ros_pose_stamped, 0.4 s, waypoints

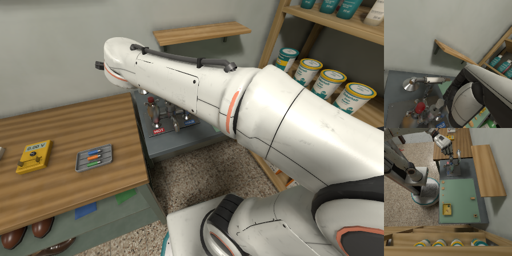R 543 72 1058, 29 -13 -95, 75 -59 31, 0, tips 31 64 115, 24 71 177, 9 62 106, -14 56 95, -32 54 88. Base. Head -17 49. Camera 15 134 1416, 63 -20 -75, -30 -96 0
pose: {position: {x: 0.5425, y: 0.0723, z: 1.0577}, orientation: {x: 0.886, y: 0.435, z: 0.100, w: 0.123}}
gripper: {position: 0.0000}
thumb: {thumb_x: 0.0305, thumb_y: 0.0639, thumb_z: 0.1149}
index: {index_x: 0.0239, index_y: 0.0710, index_z: 0.1774}
middle: {middle_x: 0.0087, middle_y: 0.0621, middle_z: 0.1056}
ring: {ring_x: -0.0142, ring_y: 0.0565, ring_z: 0.0949}
little: {little_x: -0.0320, little_y: 0.0544, little_z: 0.0882}
base: {forward: 0.0000, left: 0.0000, turn_left: 0.000}
head: {pan: -0.300, tilt: 0.849}

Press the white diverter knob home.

pose: {position: {x: 0.5425, y: 0.0714, z: 1.0441}, orientation: {x: 0.886, y: 0.435, z: 0.100, w: 0.123}}
thumb: {thumb_x: 0.0295, thumb_y: 0.0624, thumb_z: 0.1140}
index: {index_x: 0.0252, index_y: 0.0644, index_z: 0.1758}
middle: {middle_x: 0.0086, middle_y: 0.0619, middle_z: 0.1050}
ring: {ring_x: -0.0142, ring_y: 0.0573, ring_z: 0.0940}
little: {little_x: -0.0318, little_y: 0.0549, little_z: 0.0849}
base: {forward: 0.0002, left: -0.0001, turn_left: -0.001}
